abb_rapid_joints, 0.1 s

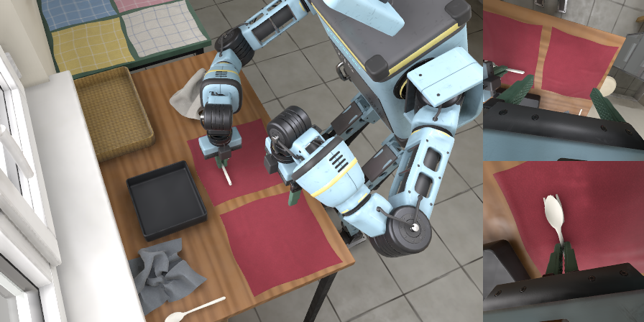R joints 88 7 -67 81 57 -100 156, 517 -1 21, 0 1 -100, -100 3 0, 6. L joints 103 47 -60 118 89 -111 69, 444 220 199, 0 0 -100, 0 100 0, 110. Torso joints 380. Base. Camera 769 722 1148, -23 -52 -83, -92 40 0
T_ROB_R: MoveAbsJ [88.1,7.2,-67.3,80.7,56.7,-100.2,155.6], vmax, fine, tool0;
T_ROB_R: g_MoveTo 5.9;
T_ROB_L: MoveAbsJ [102.8,46.6,-59.6,118.4,88.7,-111.4,68.7], vmax, fine, tool0;
T_ROB_L: g_MoveTo 110.0;
Set_torso [379.6];
Set_base [0.0,0.0,0.0];

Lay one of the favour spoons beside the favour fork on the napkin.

T_ROB_R: g_MoveTo 29.9;
